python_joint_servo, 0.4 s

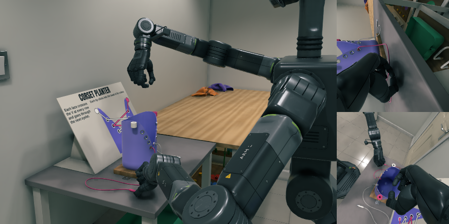R joints 104 13 -78 48 116 -98 -41, 535 -56 299, -23 -18 -96, 2 98 -19, 5, tips 18 32 107, 18 62 108, 6 43 74, -9 40 66, -21 39 60. L joints 30 56 -53 117 39 -32 -41, 464 170 2, 71 6 -71, -9 100 0, 0, tips 18 -37 106, 19 -52 108, 7 -44 68, -10 -40 60, -21 -39 55. Torso joints 272. Base. Camera 13 965 500, 39 -89 -25, -92 -40 1
right.servo_j([1.807, 0.225, -1.358, 0.835, 2.018, -1.719, -0.718])
right.gripper.move(0.005)
right.move_thumb(0.018, 0.032, 0.107)
right.move_index(0.018, 0.062, 0.108)
right.move_middle(0.006, 0.043, 0.074)
right.move_ring(-0.009, 0.040, 0.066)
right.move_little(-0.021, 0.039, 0.060)
left.servo_j([0.523, 0.979, -0.925, 2.046, 0.686, -0.559, -0.724])
left.gripper.move(0.000)
left.move_thumb(0.018, -0.037, 0.106)
left.move_index(0.019, -0.052, 0.108)
left.move_middle(0.007, -0.044, 0.068)
left.move_ring(-0.010, -0.040, 0.060)
left.move_little(-0.021, -0.039, 0.055)
torso.move(0.272)
base.move(0.000, 0.000, 0.000)

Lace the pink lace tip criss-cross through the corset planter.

right.servo_j([1.784, 0.227, -1.356, 0.893, 2.009, -1.681, -0.678])
right.gripper.move(0.006)
right.move_little(-0.022, 0.040, 0.060)
left.servo_j([0.542, 1.007, -0.920, 2.079, 0.732, -0.555, -0.722])
left.move_thumb(0.018, -0.042, 0.104)
left.move_index(0.020, -0.048, 0.105)
left.move_middle(0.007, -0.044, 0.063)
left.move_ring(-0.010, -0.041, 0.057)
left.move_little(-0.021, -0.041, 0.051)
